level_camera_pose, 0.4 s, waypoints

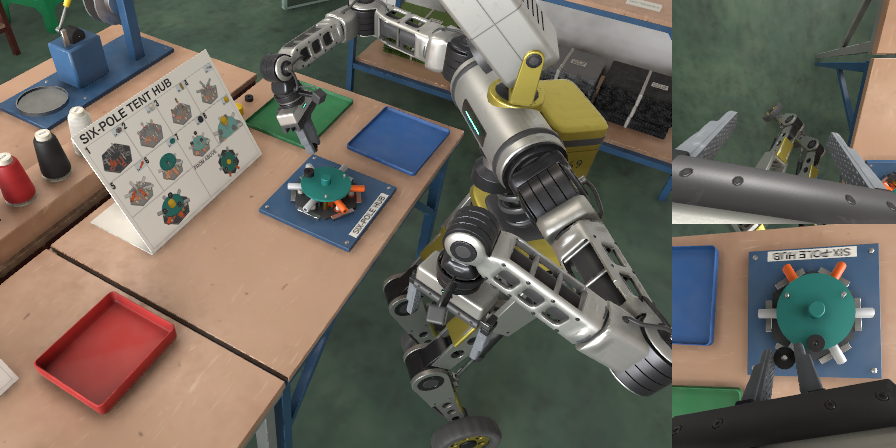R -24 881 1132, 39 91 -12, -31 0 -95, 25. L 197 757 525, 0 100 0, -73 0 68, 110. Base. Camera 997, 3 71 70, 100 -4 0
R494720533539591488469500405025 L549689381500600500427500568110 B500500500

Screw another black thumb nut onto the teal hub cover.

R500720513539591512529500404000
